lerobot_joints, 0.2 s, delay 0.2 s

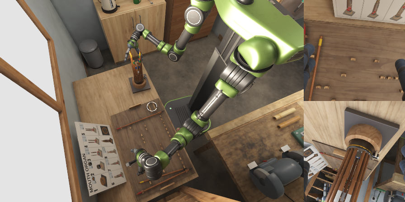R joints 49 7 101 73 -95 144, 464 -377 937, 18 66 -73, -90 -19 -39, 126, tips 0 -75 146, 12 74 147, -12 74 147. L joints 28 27 90 49 -110 83, 626 401 966, 32 1 -95, 11 -99 3, 118, tips 0 70 147, 12 -65 150, -12 -66 150. Torso joints 626. Base. Camera 559 502 1911, -12 -43 -90, -96 28 0
{"right_j1.pos": 48.7, "right_j2.pos": 7.1, "right_j3.pos": 101.4, "right_j4.pos": 72.6, "right_j5.pos": -95.3, "right_j6.pos": 143.8, "right_grip.pos": 100, "right_thumb_x.pos": 0.0, "right_thumb_y.pos": -75.4, "right_thumb_z.pos": 145.8, "right_index_x.pos": 11.5, "right_index_y.pos": 73.8, "right_index_z.pos": 147.0, "right_middle_x.pos": -11.5, "right_middle_y.pos": 73.9, "right_middle_z.pos": 147.0, "left_j1.pos": 28.2, "left_j2.pos": 27.3, "left_j3.pos": 90.1, "left_j4.pos": 48.9, "left_j5.pos": -110.0, "left_j6.pos": 82.5, "left_grip.pos": 94, "left_thumb_x.pos": 0.0, "left_thumb_y.pos": 69.9, "left_thumb_z.pos": 147.4, "left_index_x.pos": 11.5, "left_index_y.pos": -64.9, "left_index_z.pos": 150.1, "left_middle_x.pos": -11.5, "left_middle_y.pos": -65.7, "left_middle_z.pos": 149.7, "t1.pos": 626.5, "forward.pos": 0.0, "left.pos": 0.0, "turn_left.pos": 0.0}

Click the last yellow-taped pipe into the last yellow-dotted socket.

{"right_j1.pos": 48.7, "right_j2.pos": 7.1, "right_j3.pos": 101.4, "right_j4.pos": 72.6, "right_j5.pos": -95.3, "right_j6.pos": 143.8, "right_grip.pos": 100, "right_thumb_x.pos": 0.0, "right_thumb_y.pos": -74.5, "right_thumb_z.pos": 145.7, "right_index_x.pos": 11.5, "right_index_y.pos": 73.7, "right_index_z.pos": 147.1, "right_middle_x.pos": -11.5, "right_middle_y.pos": 73.8, "right_middle_z.pos": 147.0, "left_j1.pos": 28.1, "left_j2.pos": 27.4, "left_j3.pos": 89.8, "left_j4.pos": 47.8, "left_j5.pos": -109.8, "left_j6.pos": 80.3, "left_grip.pos": 89, "left_thumb_x.pos": 0.0, "left_thumb_y.pos": 63.7, "left_thumb_z.pos": 145.4, "left_index_x.pos": 11.5, "left_index_y.pos": -62.8, "left_index_z.pos": 146.8, "left_middle_x.pos": -11.5, "left_middle_y.pos": -61.7, "left_middle_z.pos": 146.6, "t1.pos": 626.5, "forward.pos": -0.1, "left.pos": 0.0, "turn_left.pos": 0.0}
